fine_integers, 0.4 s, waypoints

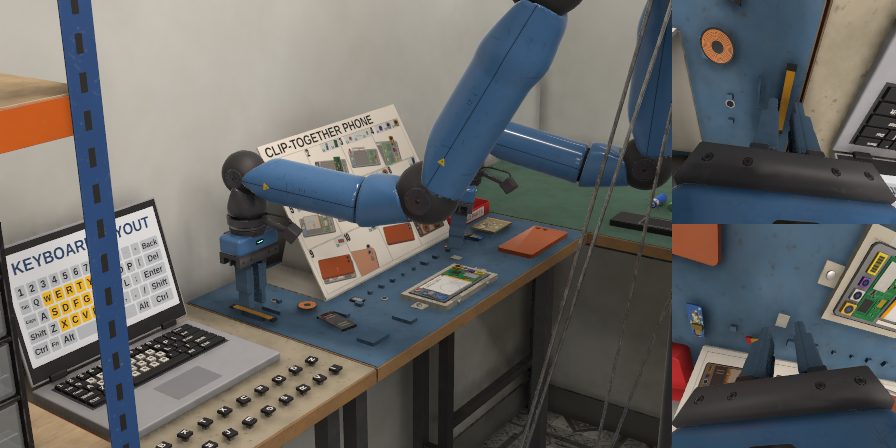R 414 -102 41, 11 4 -99, -46 89 -1, 28. L 554 333 39, 0 0 -100, 1 100 0, 17. Base. Camera -528 1428 706, 60 -73 -33, -78 -62 -3
41418,-10206,4087,-7092,29376,257,2810,55407,33263,3862,126,31412,-11,1744,0,0,0

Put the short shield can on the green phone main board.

41372,-9569,4236,-17486,25695,268,2810,55392,33267,3873,126,31412,-14,1744,-11,3,0
